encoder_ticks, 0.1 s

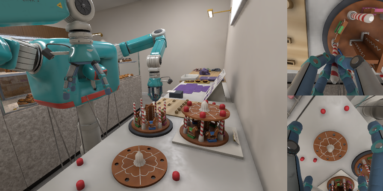R joints 78 71 -51 129 107 -100 -13, 334 -246 1136, 0 -1 -100, 0 100 -1, 126, tips 0 -73 123, 72 0 123, 0 72 123, -72 0 123. L joints 99 56 -106 123 -88 61 39, 365 189 982, 1 1 -100, 72 -70 -1, 5, tips 0 8 123, 9 0 123, 0 -10 123, -10 0 123. Torso joints 517. Base. Camera 671 -536 1224, -45 85 -27, 89 45 -5
2930,2859,1463,3520,3260,912,1902,126,0,-73,123,72,0,123,0,72,123,-72,0,123,3178,2682,838,3446,1044,2741,2489,5,0,8,123,9,0,123,0,-10,123,-10,0,123,517,0,0,2048

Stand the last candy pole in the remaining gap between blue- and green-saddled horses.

2930,2859,1462,3520,3260,912,1902,126,0,-73,123,72,0,123,0,72,123,-72,0,123,3171,2678,835,3445,1034,2737,2493,0,0,-2,118,-6,0,115,0,5,115,3,0,116,517,0,0,2048
